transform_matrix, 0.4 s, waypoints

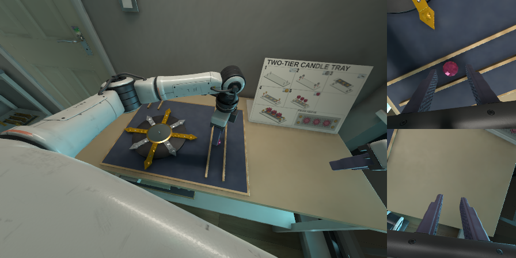R 437 -291 177, 32 -4 -95, 36 -92 16, 35. L 482 63 62, 0 0 -100, 100 -7 0, 58. Base. Head 23 50. Camera 140 30 508, 58 25 -77, 39 -92 0
right matrix: 0.877 0.362 0.316 0.437 0.393 -0.919 -0.041 -0.291 0.275 0.160 -0.948 0.177; gripper: 0.035
left matrix: 0.074 0.997 0.005 0.482 0.997 -0.074 0.002 0.063 0.002 0.005 -1.000 0.062; gripper: 0.058
base: 0.000 0.000 0.000
head: 0.404 0.881

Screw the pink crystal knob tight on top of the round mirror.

left matrix: 0.075 0.997 -0.003 0.479 0.997 -0.075 -0.001 0.061 -0.002 -0.003 -1.000 0.028
